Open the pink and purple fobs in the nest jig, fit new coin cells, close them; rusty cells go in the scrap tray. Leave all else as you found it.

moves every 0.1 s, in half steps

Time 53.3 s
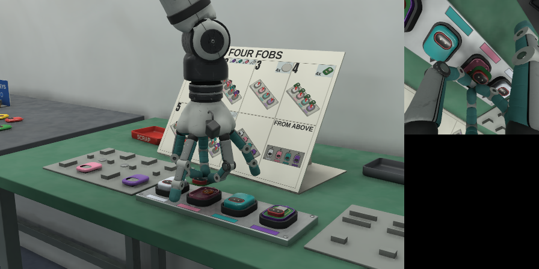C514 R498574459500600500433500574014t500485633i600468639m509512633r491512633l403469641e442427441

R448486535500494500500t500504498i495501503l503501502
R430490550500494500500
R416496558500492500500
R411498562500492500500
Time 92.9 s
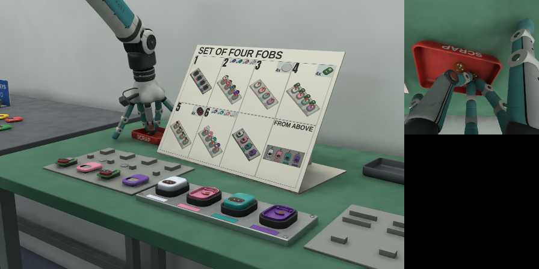C514 R460579583508598516491485598005t500489646i602467638m507511648r495506646l398466638e414462497

Rt500497500i510497492m501500499r497505501l491497493
Rt500496500i507497494m501501499r497506501l490497492
hold
Ri504499497
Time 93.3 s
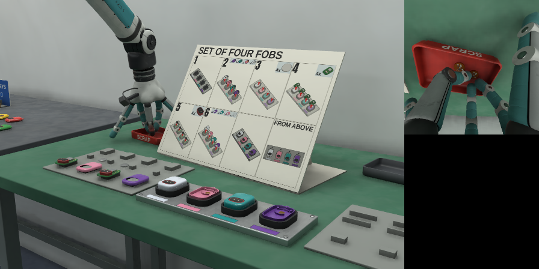C514 R460579583508598516491485598012t500486646i608464633m508511646r492511646l388463630e414462497

R499494498i504499496
R499486498
R499472496
R501458496
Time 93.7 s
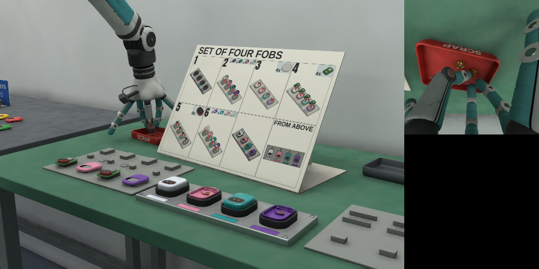C514 R459577583508598516491485598013t500485646i612464630m509512646r491512647l388463630e414460496

R501448497
R499446498
R499454498
R499468498
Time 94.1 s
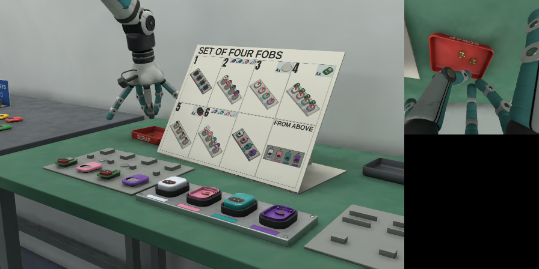C514 R459566583508598516491485598013t500485646i612463629m509512646r491512647l388463630e413453495

R501482497
hold
R499496498
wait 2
Rt500496502m502503502r498503502
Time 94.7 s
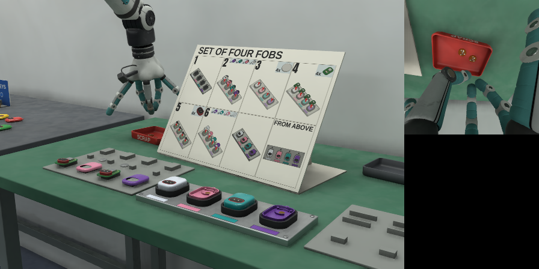C514 R459564583508598516491485598013t500485646i612463629m509512646r491512647l388463630e413451494

Rt500478507m513518506r487518506
Rt500452507m528539507r472539507
Rt500444501m538552500r465548501
Rt500449493m530542495r468543494
